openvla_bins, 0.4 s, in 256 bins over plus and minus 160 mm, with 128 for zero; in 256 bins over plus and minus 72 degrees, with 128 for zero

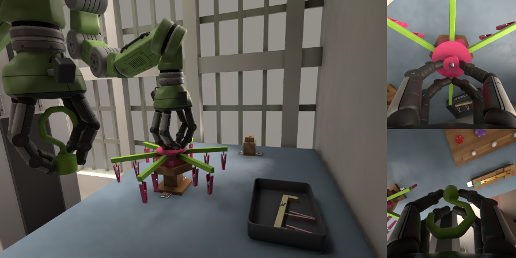R -201 43 330, 4 98 21, -65 19 -73, 24, tips 19 -20 147, 18 20 147, -18 9 143, -18 -10 144. L -46 39 563, 4 98 21, 76 -17 62, 24, tips 19 19 146, 18 -21 147, -18 -7 142, -18 7 142. Base. Camera 283, -5 -98 -21

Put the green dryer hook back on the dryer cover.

128 128 128 128 128 128 19 128 128 128 128 128 128 128 128 128 128 128 128 128 128 128 128 128 128 66 128 132 127 128 123 127 128 125 128 128 131 128 128 128 128
